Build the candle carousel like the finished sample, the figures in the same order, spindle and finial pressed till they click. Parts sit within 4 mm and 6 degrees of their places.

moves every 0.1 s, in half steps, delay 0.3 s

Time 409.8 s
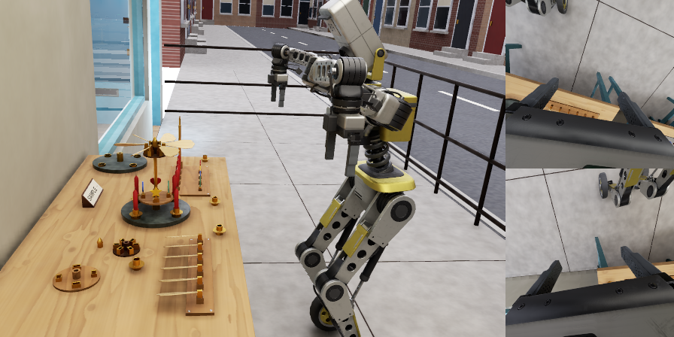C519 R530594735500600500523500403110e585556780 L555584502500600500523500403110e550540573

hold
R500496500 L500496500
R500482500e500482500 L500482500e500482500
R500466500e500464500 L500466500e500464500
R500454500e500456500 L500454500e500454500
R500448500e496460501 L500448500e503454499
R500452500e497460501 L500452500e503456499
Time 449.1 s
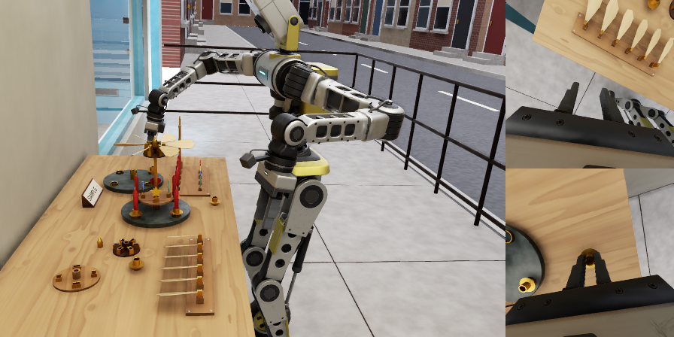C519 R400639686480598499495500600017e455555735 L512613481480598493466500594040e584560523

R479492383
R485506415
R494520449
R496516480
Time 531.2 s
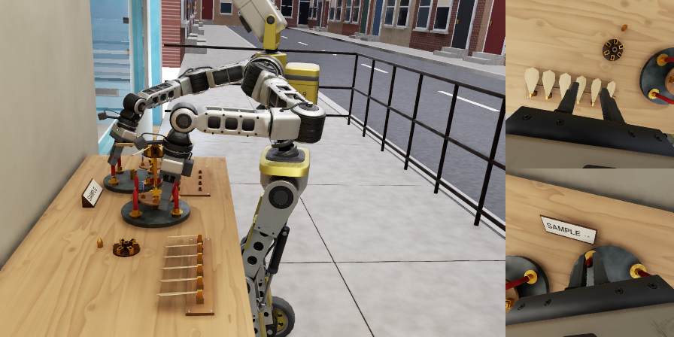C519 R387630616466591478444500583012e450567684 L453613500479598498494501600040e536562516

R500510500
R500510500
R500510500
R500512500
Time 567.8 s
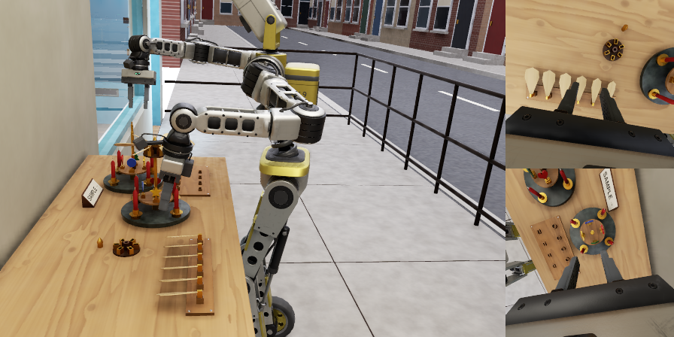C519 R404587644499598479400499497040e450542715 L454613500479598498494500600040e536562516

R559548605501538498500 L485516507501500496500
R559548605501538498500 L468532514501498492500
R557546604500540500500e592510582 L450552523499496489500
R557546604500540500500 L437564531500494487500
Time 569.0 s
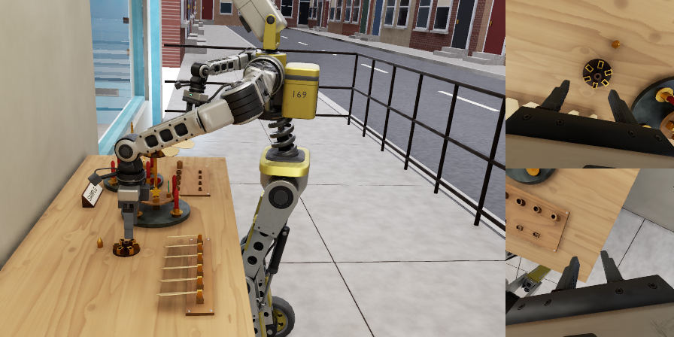C519 R442615713484598487434500575040e506552767 L429639512498600499487501599072e494551510

R500502500501500498500
hold
hold
hold
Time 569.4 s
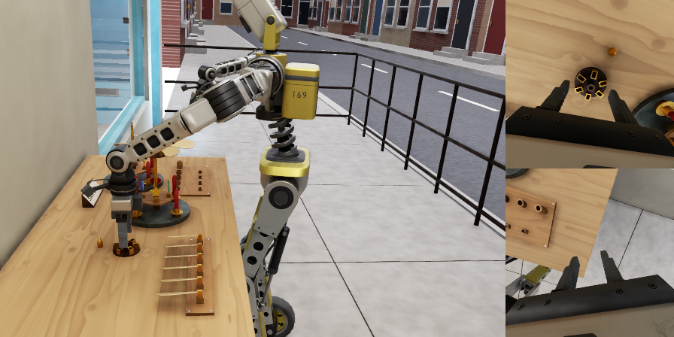C519 R446618720483598488441500580040e513552768 L426645513500600500486500599072e487551512

L501518503
L502534505
L501534503
L500524500
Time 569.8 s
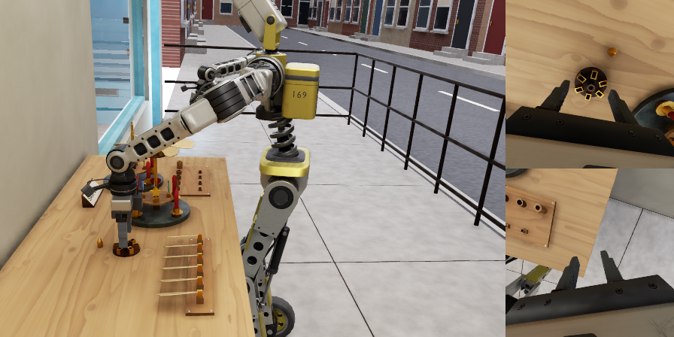C519 R446618720484598488441500581040e513552768 L426645513500600500486500599072e487551512

L500514500
L502506501500502500477
L500500500
hold
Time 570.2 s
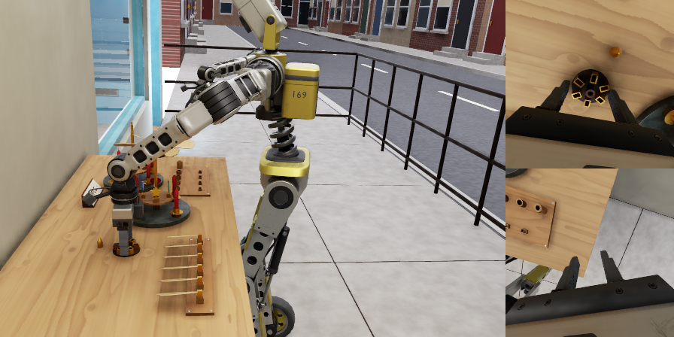C519 R446618720484598488441500581040e513552768 L426651514500600500486500599072e483552513

hold
hold
hold
L500500500499500502505
hold
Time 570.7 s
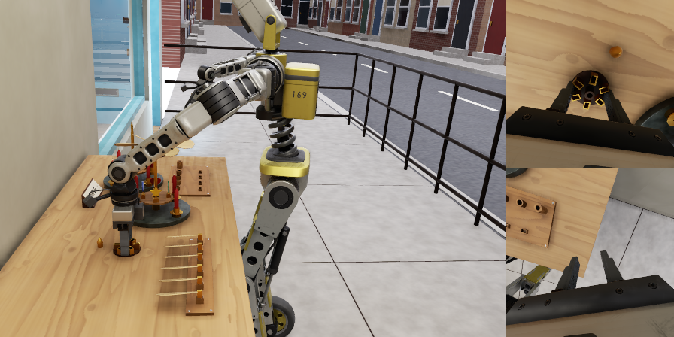C519 R446618720483598488441500581040e513552768 L426652514500600500487500599054e483553514

hold
hold
hold
hold
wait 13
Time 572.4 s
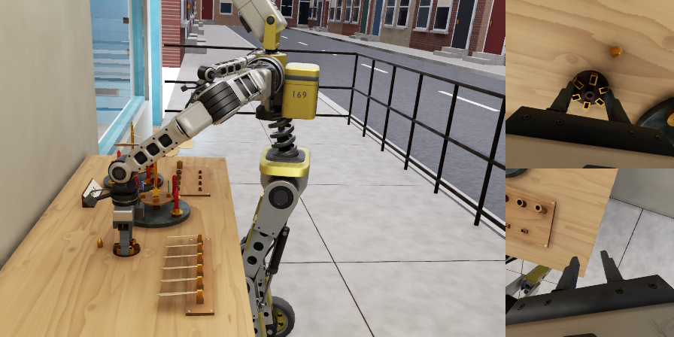C519 R446618720484598488441500581040e513552768 L426652514499600499487500599054e483553513

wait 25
L500494500
L500472500
L500444500501502498500
L500414500501506498500
L500392500500508500500
L500382500500510500500
L500380500500510500500
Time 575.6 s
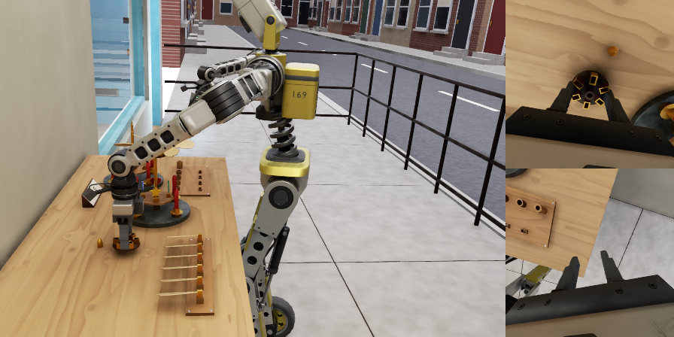C519 R446618720484598488441500581040e513552768 L426646514500600500487500599054e487552512

L501378503501510498500
L501378509501512498500
L498382525501512498500
L495390545501514498500
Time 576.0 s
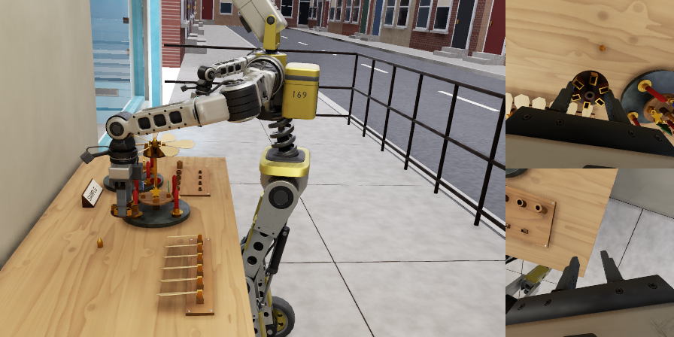C519 R446618720484598488441500581040e513552768 L426621514499600500494500600054e497551510

L491406571500514500500
L490426592500514500500
L490452609501514498500
L490474617501512498500
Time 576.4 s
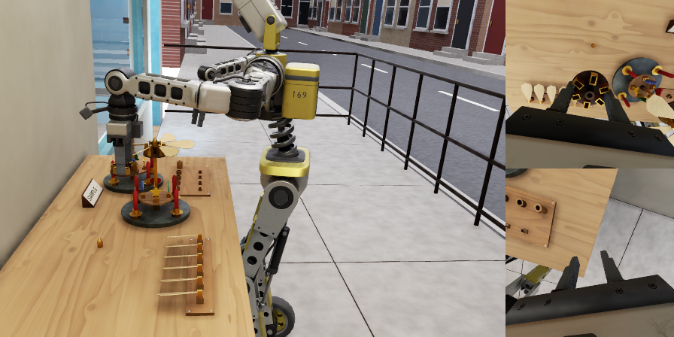C519 R446618720484598488441500581040e513552768 L426596519499600500503500600054e497549510

L488490621500510500500
L488498623502510501500
L490502623502510501500e433474530
L488500623502510501500e428470537
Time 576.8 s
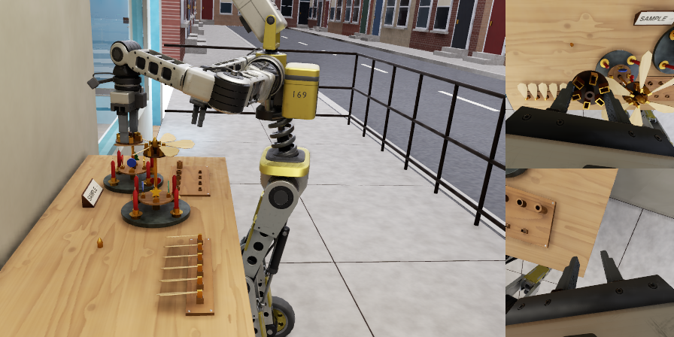C519 R446618720484598488441500581040e513552768 L424584541500600499513501599054e488546512

L488498623500510500500e423472546
L490500623501512498500e420476555
L488502623500512500500e421478564
L488500623502510501500e425480572
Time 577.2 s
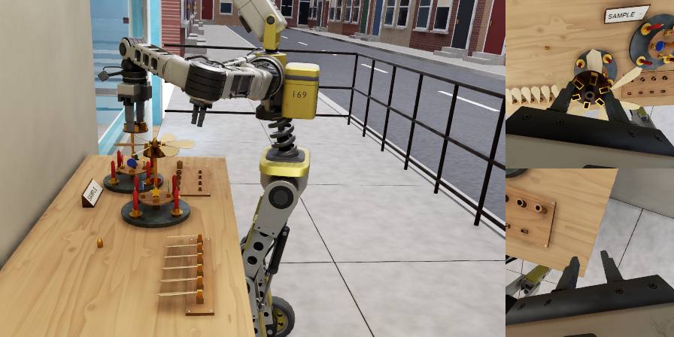C519 R446618720483598488441500581040e513551768 L421584568499600500520501598054e473540518

L488500621502510501500e428482581
L488500621502510501500e434482587
L488502623500510500500
L488504621500510500500
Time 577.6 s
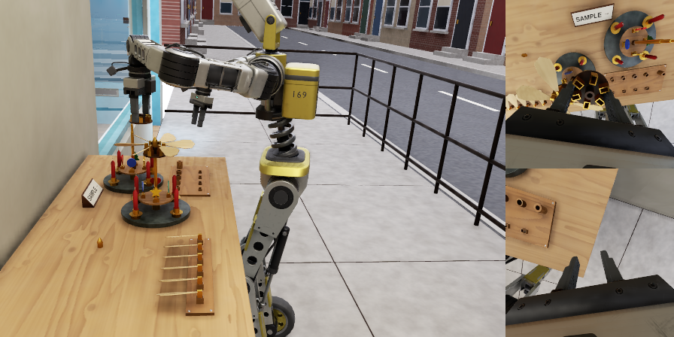C519 R446618720484598488441500581040e513552768 L419584594500600499528501596054e455535533

L490510615502510501500
L492520599502510501500
L495534559502508501500
L497542520
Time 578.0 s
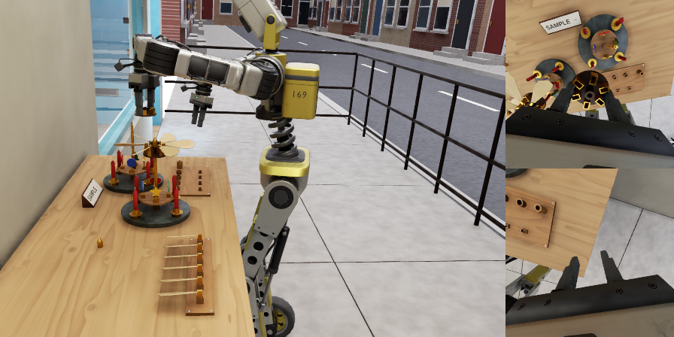C519 R446618720484598488441500581040e513552768 L416585621500600499536501593054e442532554

L499530497
hold
hold
hold
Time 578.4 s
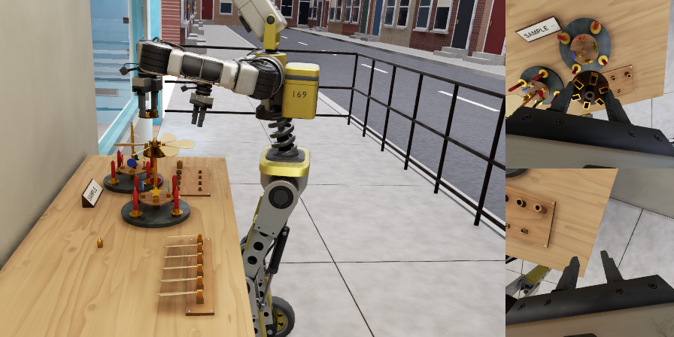C519 R446618720484598488441500581040e513552768 L415591635500600500540500591054e437535566

hold
hold
L500500500
hold
hold
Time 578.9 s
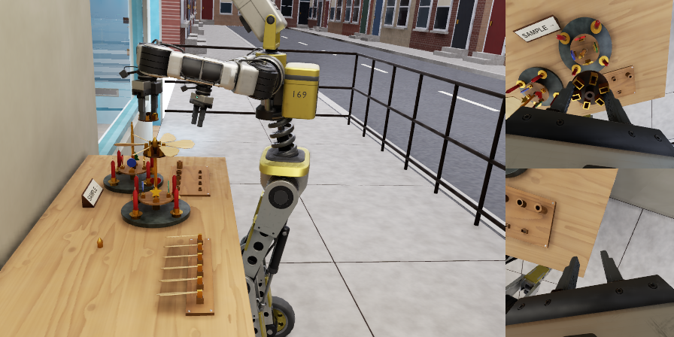C519 R446618720483598488441500581040e513552768 L415593634500600500540500591054e437536565

L482502498
L463504496
L453504497
L449504495
L455504495
L463502496499500502500
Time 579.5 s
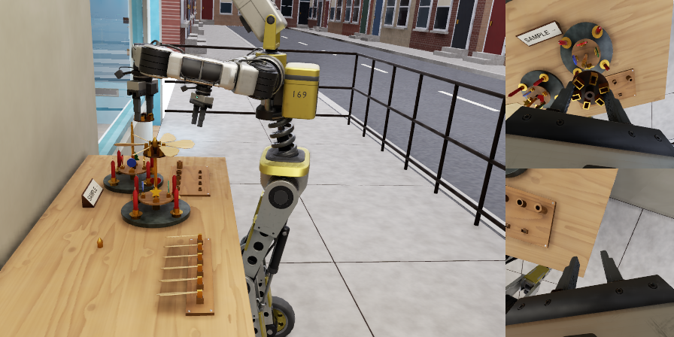C519 R446618720483598488441500581040e513551768 L410593634500600500540500591054e436537566

L479500499
L494500500
hold
hold
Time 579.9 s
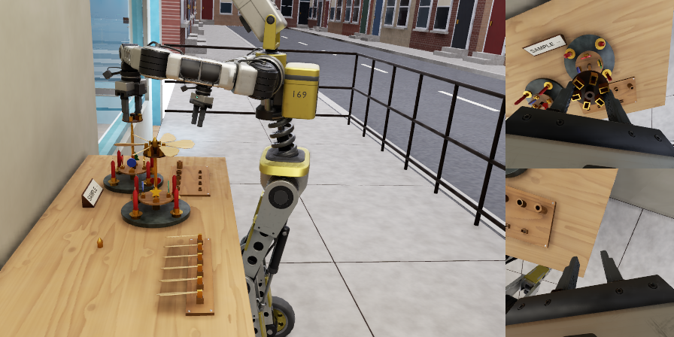C519 R446618720484598488441500581040e513552768 L401594633500600500540500592054e436538569

hold
L500502500
L500506500
L500510500
L500512500
L500510500
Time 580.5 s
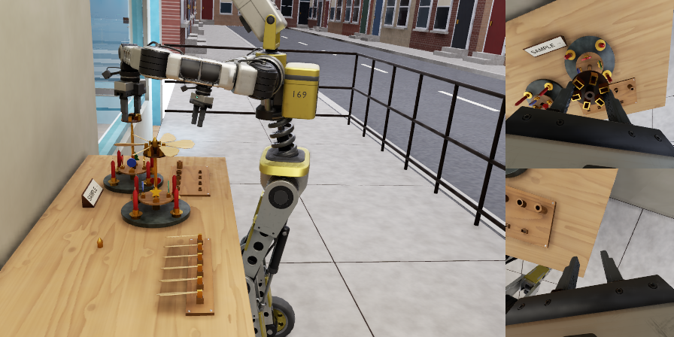C519 R446618720483598488441500581040e513551768 L401594633499600500540500591054e435538570

L500510500
L500510500
L500512500
L500512500
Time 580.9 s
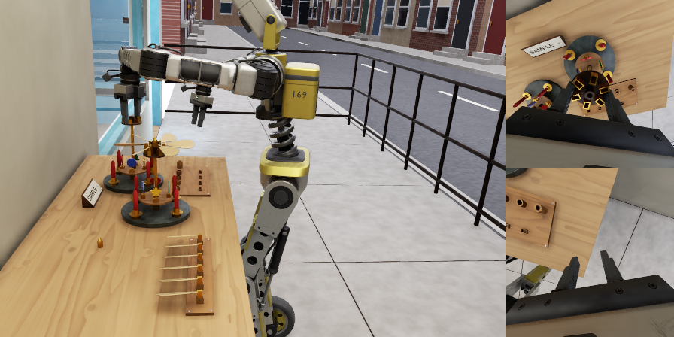C519 R446618720484598488441500581040e513552768 L401596633499600500540500592054e435539570

L500514500
L499512502
L499510502
L499510502
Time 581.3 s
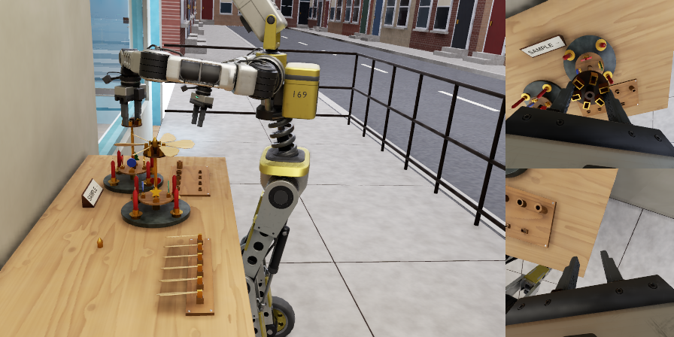C519 R446618720483598488441500581040e513551768 L401598633499600500540500591054e435540569

L498512499
L500512500
L499510502
L499510502
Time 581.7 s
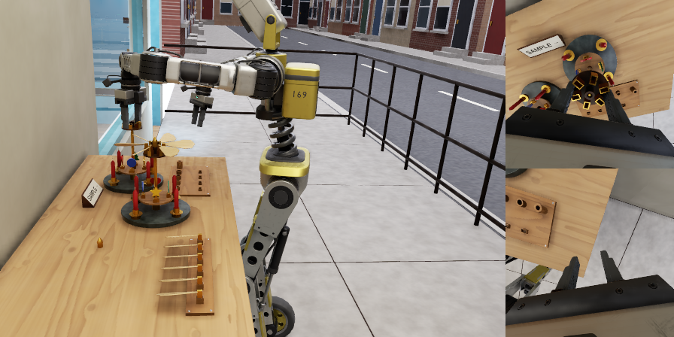C519 R446618720483598488441500581040e513552768 L401601633500600500540500592054e435541570

L499512502
L499510502
hold
hold
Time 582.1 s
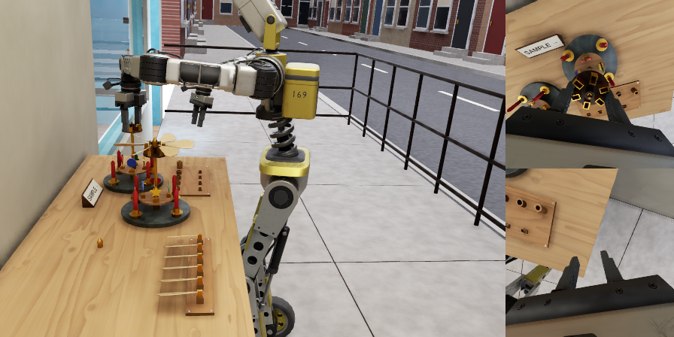C519 R446618720483598488441500581040e513551768 L401603633499600500540500592054e435542570

L500500500
hold
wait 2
L499500502500500500512
hold
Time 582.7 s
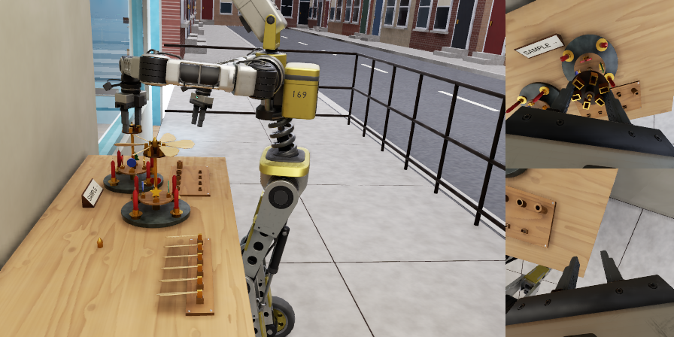C519 R446618720484598488441500581040e513552768 L401604633499600500540500591054e435543569

hold
hold
L501490498
L500468500
L501438498500498500460
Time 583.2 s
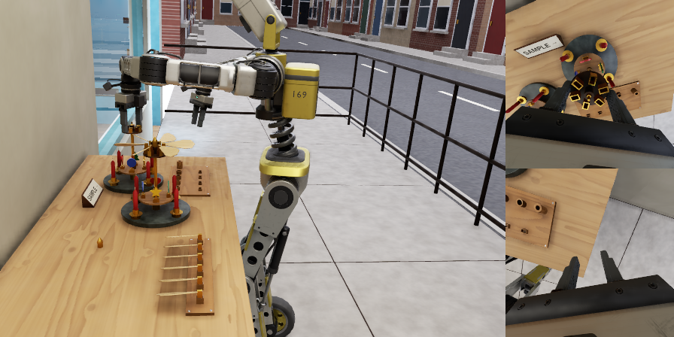C519 R446618720483598488441500581040e513552768 L401604633499600500540500591066e435543570

L504408493500494500460
L517400474500490500462
L540424440500490500500
L558456410500490500500
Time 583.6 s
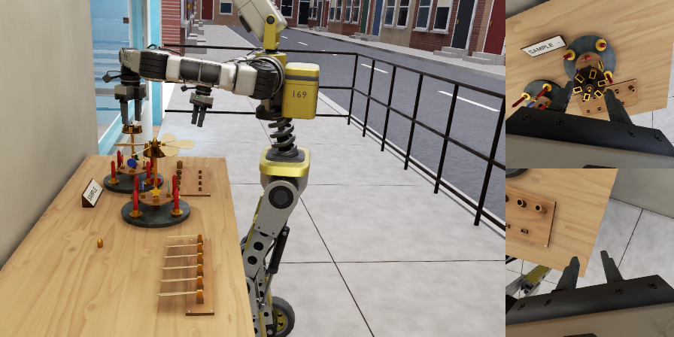C519 R446618720484598488441500581040e513551768 L401594633499600500539500592043e435540569

L567478396501490498500
L570490395499490497500
L570498395499490497500
L570502395498490499500
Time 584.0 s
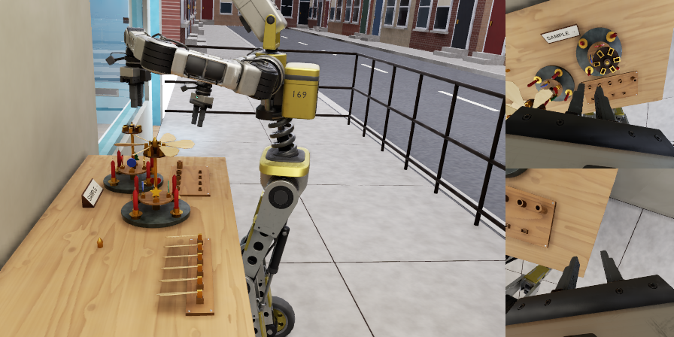C519 R446618720484598488441500581040e513552768 L408581621499600500533500594020e440532557

L572502394500490500500
L572500394501490498500e598518411
L570500395499490497500
L570502395499492497500
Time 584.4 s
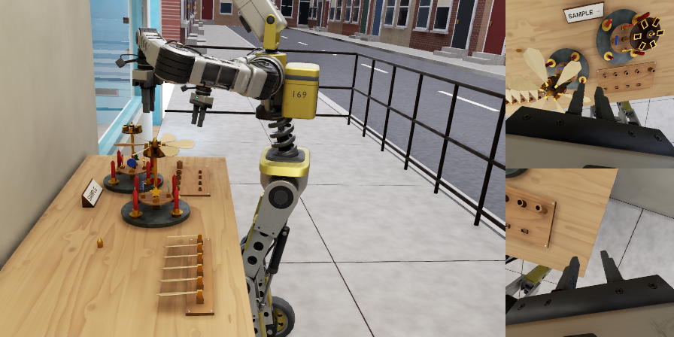C519 R446618720484598488441500581040e513552768 L425579596499600500525500597020e454534534

L570502395499492497500
L572502394500492500500
L572502394500490500500
L570502393499490497500
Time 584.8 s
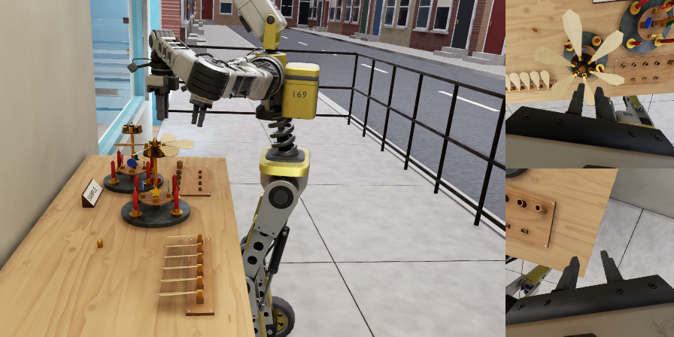C519 R446618720484598488441500581040e513551768 L440579573499600500519500598020e477540517

L570504395499490497500
L569512397499490497500e632536509
L568528399498490499500e640510524
L562548405498490499500e638476536
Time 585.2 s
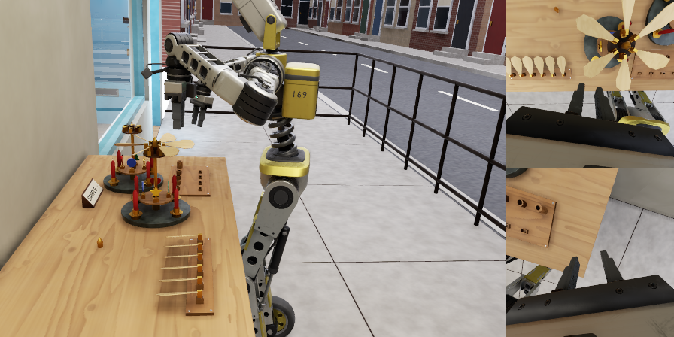C519 R446618720484598488441500581040e513551768 L455579551499600500511500599020e505551509

L552574421498488499500e621450543
L540594440498488499500e586456538
Re500498500 L524610462498488499500e547480524
L511622480500490500500e514500507
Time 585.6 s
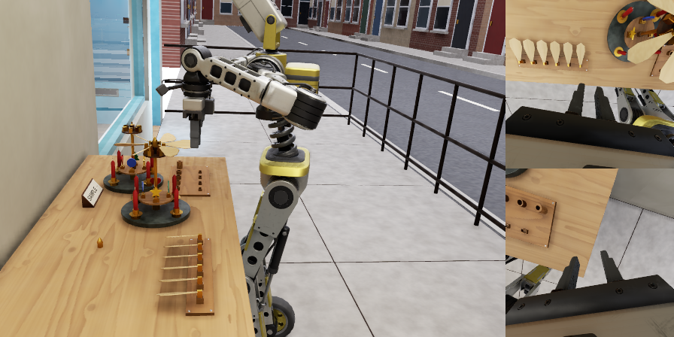C519 R446618720484598488441500581040e513552768 L469587530500600500503500600020e534554514

L504626493500490500500e495506496
L501622498499490502500e482508490
Re501504498 L500618500499492502500e474512485
Re500498500 L499604502500494500500e467514485
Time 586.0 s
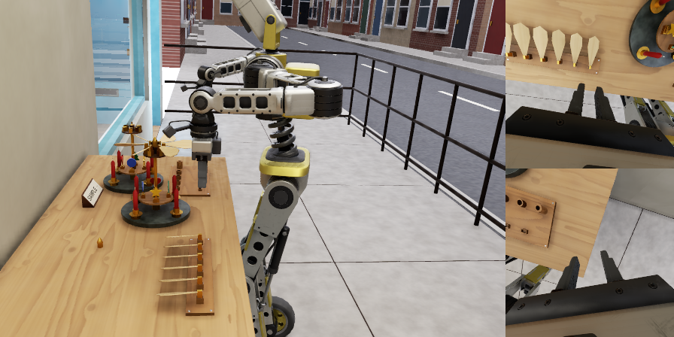C519 R446618720483598488441500581040e513551768 L474608523500600500496500600020e546548519

L499580502500496500500e471510486
L500552500e480508491
L500522500499498502500
hold
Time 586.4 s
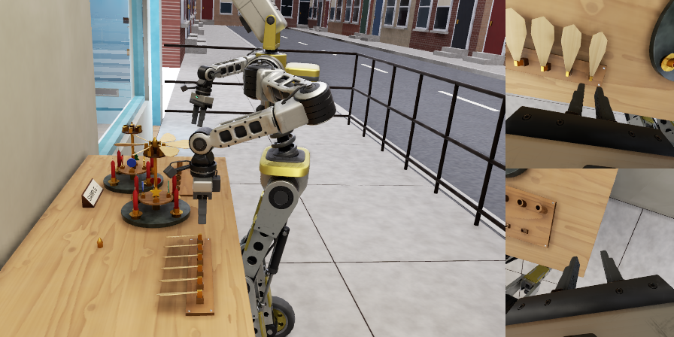C519 R446618720483598488441500581040e513552768 L474636523500600500490500599020e540550516

hold
hold
L500500500
hold
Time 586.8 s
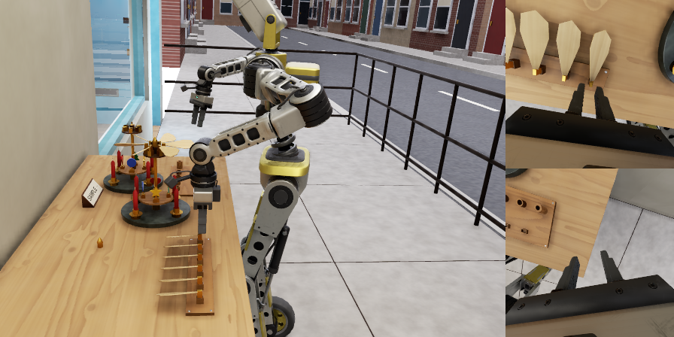C519 R446618720483598488441500581040e513551768 L474641523500600500489500599020e538552515

hold
L501516503
L501530503501500498500
L499530502
L500522500
hold
L500502500500500500480
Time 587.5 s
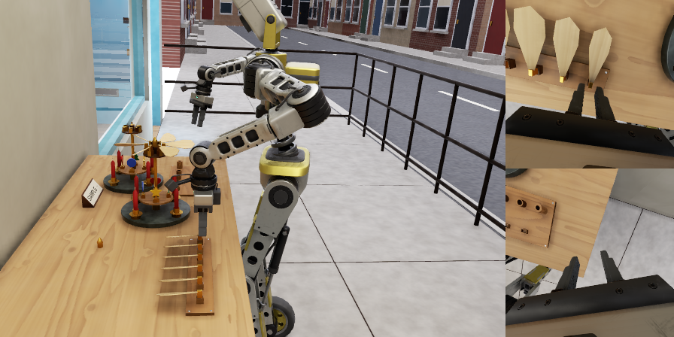C519 R446618720483598488441500581040e513551768 L474644523500600500488500599020e536552515

L500500500
hold
hold
L500496500
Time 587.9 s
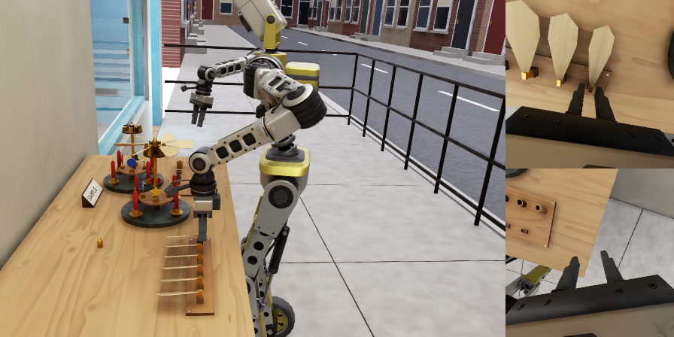C519 R446618720483598488441500581040e513551768 L474647523501600500489500599020e534552514

L498476499
L498450499e524498510
L497420501499496502500e541490516
L497396501499494502500e544488519
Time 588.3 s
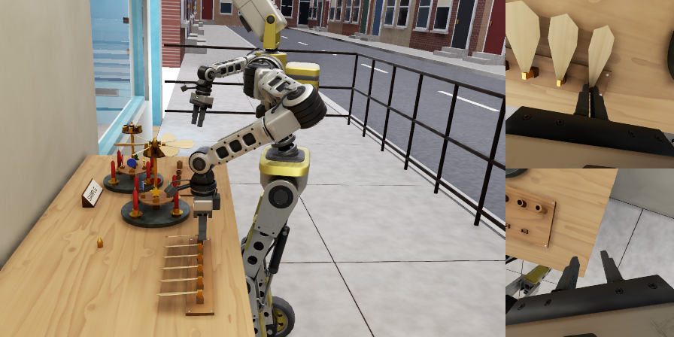C519 R446618720483598488441500581040e513551768 L474646523500600500489500599005e534552514

L500380500500492500500e538490519
R500500500 L500374500500490500500e529490514
L494372506500490500500e513494506
L485376514500488500500e489498494
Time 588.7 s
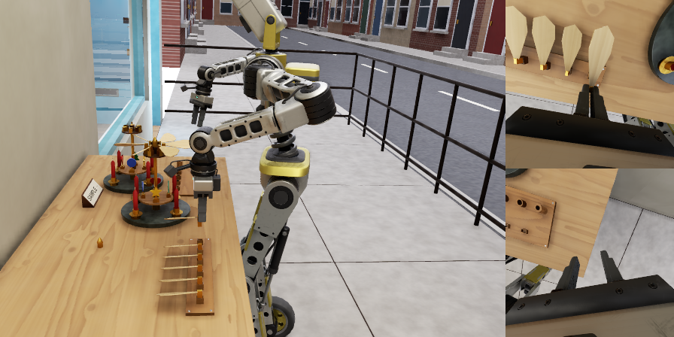C519 R446618720483598488441500581040e513551768 L474630523499600500486500599005e542550517

Re499498502 L462386529502488501500e457498477
L441404548502488501500e421496460
Re499498502 L421430564500486500500e388494456
L407454574500486500500e366492460
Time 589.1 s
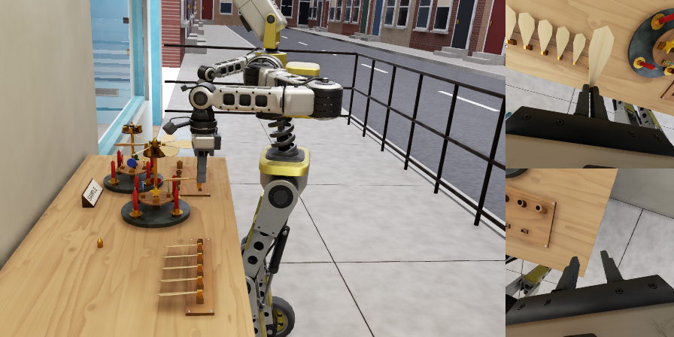C519 R446618720483598488441500581040e513551768 L472603525499600499478501598005e545549519

L400478582500488500500e351496472
L399492584499490502500
L401500587501490503500
L405500588501490503500
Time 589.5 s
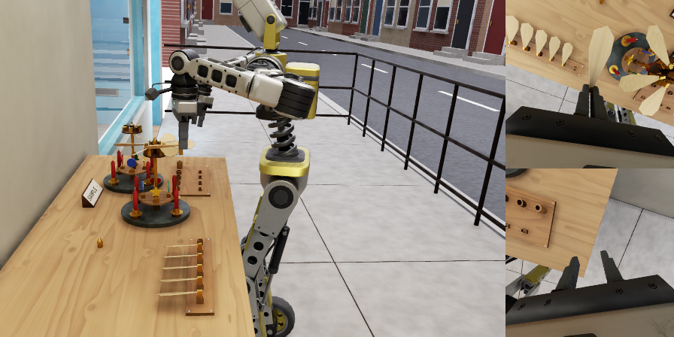C519 R446618720483598488441500581040e513551768 L457587537499600499469500595005e523548511

L410500592499490502500
L416500598499490502500
Re500502500 L422500604499490502500e379500558
L429500609501490503500e390494568
